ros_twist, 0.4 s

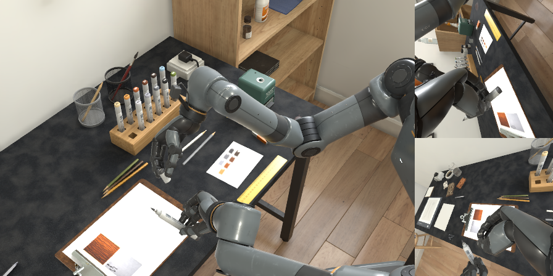R 677 -113 221, 17 86 -48, 64 -47 -61, 7, tips 16 35 123, 25 58 124, 6 58 124, -14 43 56. L 638 -9 147, 69 -9 -72, 27 95 14, 9, tips 16 -34 123, 25 -60 124, 6 -59 125, -14 -43 57. Camera 663 602 1075, -8 -69 -72, -99 12 0

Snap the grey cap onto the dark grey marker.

right_twist: {linear: {x: 0.042, y: 0.080, z: 0.033}, angular: {x: 0.22, y: 0.24, z: 0.16}}
right_gripper: {position: 0.000}
right_thumb: {thumb_x: 0.001, thumb_y: 0.006, thumb_z: -0.005}
right_index: {index_x: -0.001, index_y: -0.004, index_z: -0.003}
right_middle: {middle_x: 0.000, middle_y: -0.004, middle_z: -0.003}
right_ring: {ring_x: 0.000, ring_y: 0.000, ring_z: 0.000}
left_twist: {linear: {x: -0.046, y: 0.017, z: 0.007}, angular: {x: 0.11, y: -0.29, z: -0.31}}
left_gripper: {position: 0.000}
left_thumb: {thumb_x: 0.002, thumb_y: 0.003, thumb_z: 0.002}
left_index: {index_x: 0.000, index_y: 0.000, index_z: 0.000}
left_middle: {middle_x: 0.000, middle_y: 0.000, middle_z: 0.000}
left_ring: {ring_x: 0.000, ring_y: 0.000, ring_z: 0.000}
